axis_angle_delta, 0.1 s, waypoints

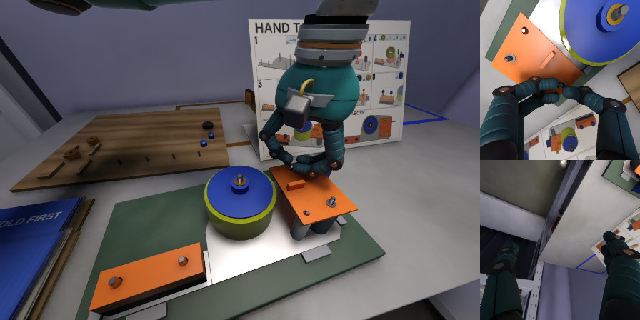R 344 -250 275, 32 -12 -94, 35 94 0, 126, tips 0 -75 146, 12 74 147, -12 74 147. L 396 54 80, -1 -1 -100, 11 99 -1, 4, tips 0 12 129, 12 -10 131, -12 -8 130. Base. Head 28 40. Camera 183 40 255, 68 36 -64, 47 -88 0

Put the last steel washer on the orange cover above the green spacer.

right position: -0.1 0.0 0.0; rotation: 0.25 0.45 0.86 0.4
left position: 0.0 0.0 -0.1; rotation: 0.30 0.25 -0.92 0.8; gripper: 0.2; thumb: 0.0 0.0 -0.1; index: 0.0 0.2 -0.1; middle: 0.0 -0.1 -0.1
base: 0.0 0.0 0.0
head: 0.0 -0.1
